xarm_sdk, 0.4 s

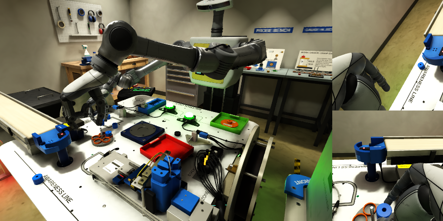R 738 -185 94, 14 51 -85, 96 -27 0, 12, tips 15 31 134, 16 70 135, 7 49 68, -11 47 60. L 897 85 235, 0 0 -100, -91 40 0, 26, tips 14 -22 134, 16 -80 136, 7 -47 80, -11 -44 72. Base. Camera 1055 520 450, -67 -62 -40, -68 74 0
right.set_servo_cartesian([737.8, -185.4, 93.5, 179.9, -31.8, 74.3])
right.set_gripper_position(101)
right.move_thumb(15.3, 30.6, 134.1)
right.move_index(16.2, 69.7, 135.2)
right.move_middle(7.4, 48.6, 68.0)
right.move_ring(-10.9, 46.9, 60.4)
left.set_servo_cartesian([897.2, 85.1, 235.2, 180.0, 0.2, -113.8])
left.set_gripper_position(211)
left.move_thumb(13.8, -21.7, 134.0)
left.move_index(16.4, -80.5, 135.9)
left.move_middle(6.7, -46.9, 80.5)
left.move_ring(-10.6, -43.7, 71.6)
base.move(0.0, 0.0, 0.0)

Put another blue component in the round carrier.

right.set_servo_cartesian([737.9, -185.2, 69.5, 180.0, -31.8, 73.7])
right.set_gripper_position(0)
right.move_thumb(16.1, 41.9, 131.3)
right.move_index(17.8, 58.8, 132.3)
right.move_middle(7.3, 48.1, 68.4)
right.move_ring(-10.9, 46.3, 60.3)
left.set_servo_cartesian([897.6, 85.7, 234.9, 180.0, 0.1, -113.8])
left.move_thumb(14.4, -22.3, 134.1)
left.move_index(16.3, -80.6, 135.9)
left.move_middle(6.6, -47.0, 80.2)
left.move_ring(-11.4, -43.7, 71.2)
base.move(0.2, 0.0, 0.0)
